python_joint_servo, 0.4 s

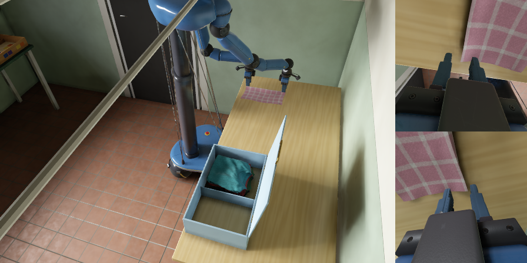R joints -5 33 43 2 -73 -135, 610 -160 46, 3 3 -100, 65 76 5, 33. L joints -33 4 86 -3 -89 -7, 403 16 46, 3 3 -100, -65 -76 -5, 34. Torso joints 787. Base. Camera -509 -1739 1469, 18 69 -70, 95 -32 -7
right.servo_j([-0.092, 0.569, 0.749, 0.033, -1.282, -2.352])
right.gripper.move(0.033)
left.servo_j([-0.581, 0.063, 1.493, -0.047, -1.548, -0.123])
left.gripper.move(0.034)
torso.move(0.787)
base.move(0.000, 0.000, 0.000)

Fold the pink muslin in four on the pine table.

right.servo_j([-0.069, 0.439, 1.066, 0.020, -1.479, -2.188])
right.gripper.move(0.037)
left.servo_j([-0.536, 0.082, 1.566, -0.025, -1.637, -0.359])
left.gripper.move(0.037)
